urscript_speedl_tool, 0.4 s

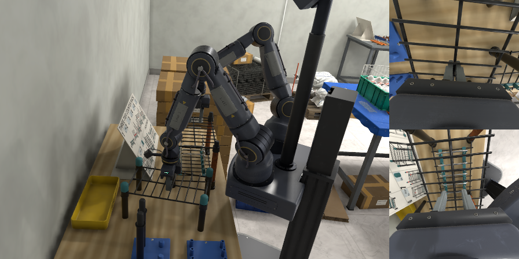R 54 642 1353, 0 100 0, 100 0 4, 36. L -38 800 1050, 0 100 1, 15 -1 99, 6. Base. Camera 910, 4 45 89, 100 -8 0

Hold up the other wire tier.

speedl(in_tool([0.001, 0.000, 0.135, 0.00, -0.02, 0.00]), a=5) # right
rq_move(172) # right
speedl(in_tool([0.000, 0.000, 0.000, 0.00, 0.00, 0.00]), a=5) # left
rq_move(255) # left
set_base([0.000, 0.000, 0.000])
